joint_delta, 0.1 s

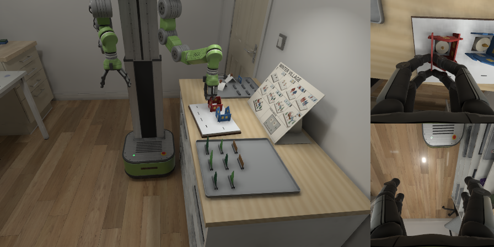R joints -14 -49 89 78 105 165 29, 367 -125 1006, 0 0 -100, 0 100 0, 126, tips 18 -74 147, 18 74 147, -18 74 147, -18 -74 147. L joints 29 -11 64 57 123 144 -80, 447 405 944, -1 0 -100, 99 11 -1, 0, tips 18 5 146, 18 -7 146, -18 -4 146, -18 6 145. Torso joints 774. Base. Camera 1531 128 1524, -82 10 -57, 11 99 3

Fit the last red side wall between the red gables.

L500505475510517479517500t499475484i502535477m500534476r500468478
